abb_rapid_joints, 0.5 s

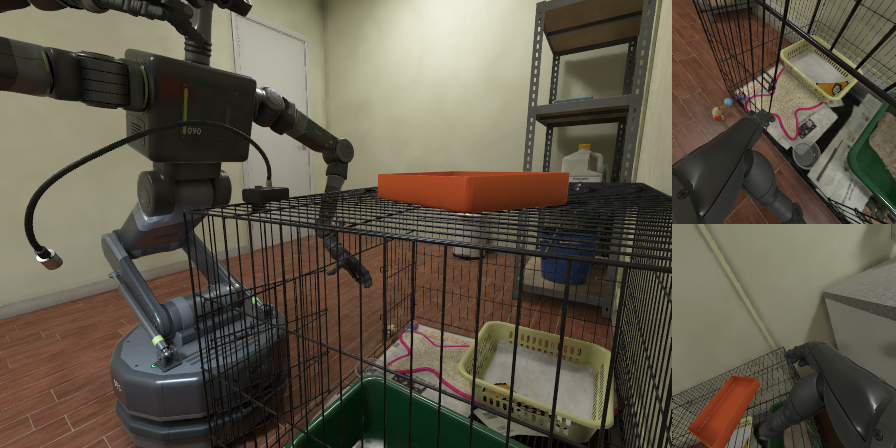R joints 94 86 -61 132 -119 41 -70, 537 -240 949, 43 77 -46, 88 -46 6, 96, tips 15 -12 123, 21 106 124, 4 106 125, -13 107 122, -28 104 102. L joints 45 65 -111 94 -44 -43 -144, 323 359 365, 41 -58 -71, -45 -80 39, 96, tips 15 36 106, 21 -130 107, 4 -131 108, -13 -131 104, -30 -123 86. Torso joints 99. Camera 941 -472 761, -62 76 -18, 78 63 -3
T_ROB_R: MoveAbsJ [94.5,86.0,-60.9,131.6,-118.6,40.6,-70.0], vmax, fine, tool0;
T_ROB_R: g_MoveTo 96.0;
T_ROB_R: Set_thumb [14.9,-12.0,123.1];
T_ROB_R: Set_index [21.1,105.6,124.2];
T_ROB_R: Set_middle [3.9,106.3,125.3];
T_ROB_R: Set_ring [-12.6,106.7,121.6];
T_ROB_R: Set_little [-28.2,104.4,102.2];
T_ROB_L: MoveAbsJ [45.2,64.8,-110.9,94.2,-43.7,-43.2,-143.7], vmax, fine, tool0;
T_ROB_L: g_MoveTo 96.0;
T_ROB_L: Set_thumb [15.4,36.2,106.2];
T_ROB_L: Set_index [21.1,-129.6,106.8];
T_ROB_L: Set_middle [3.8,-130.7,108.1];
T_ROB_L: Set_ring [-12.7,-131.3,104.1];
T_ROB_L: Set_little [-30.4,-123.3,85.6];
Set_torso [98.6];

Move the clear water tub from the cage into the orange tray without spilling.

T_ROB_R: MoveAbsJ [94.5,86.1,-60.8,131.7,-118.6,40.6,-70.0], vmax, fine, tool0;
T_ROB_L: MoveAbsJ [39.7,46.0,-110.3,82.3,-38.9,-68.6,-153.2], vmax, fine, tool0;
T_ROB_L: Set_thumb [15.0,36.2,106.8];
T_ROB_L: Set_index [21.0,-130.0,107.3];
T_ROB_L: Set_middle [3.8,-130.8,108.1];
T_ROB_L: Set_little [-31.0,-124.7,83.6];
